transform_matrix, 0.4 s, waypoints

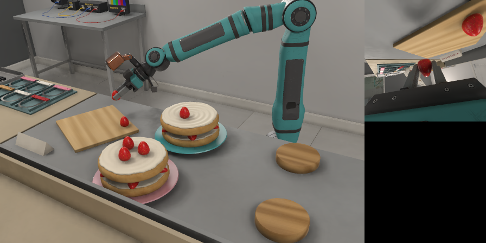R 292 -650 97, 39 -71 -58, 87 49 -1, 33. Camera 1494 57 699, -83 -30 -48, -31 95 -5
matrix: -0.292 0.872 0.392 0.292 0.505 0.489 -0.711 -0.650 -0.812 -0.010 -0.584 0.097; gripper: 0.033

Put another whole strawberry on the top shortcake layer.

matrix: -0.355 0.802 0.481 0.332 0.466 0.598 -0.652 -0.487 -0.810 -0.007 -0.586 0.142; gripper: 0.031
